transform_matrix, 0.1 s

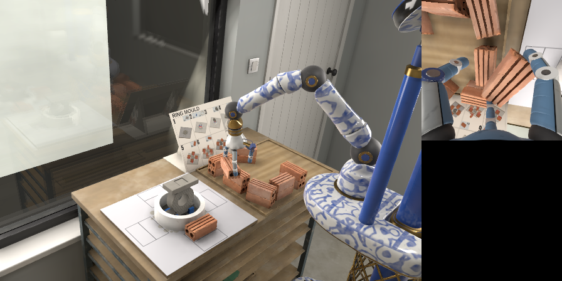R 499 200 158, -8 -16 -98, 46 87 -18, 116, tips 0 -54 147, 64 32 149, -65 33 149. Base. Camera -385 1295 984, 62 -64 -46, -69 -72 7
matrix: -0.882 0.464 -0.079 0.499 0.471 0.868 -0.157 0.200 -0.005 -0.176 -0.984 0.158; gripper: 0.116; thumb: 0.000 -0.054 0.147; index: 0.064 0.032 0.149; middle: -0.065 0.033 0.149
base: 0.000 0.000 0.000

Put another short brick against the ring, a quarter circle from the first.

matrix: -0.970 0.241 -0.038 0.504 0.244 0.957 -0.160 0.263 -0.002 -0.164 -0.986 0.155; gripper: 0.101; index: 0.044 0.028 0.152; middle: -0.044 0.029 0.152
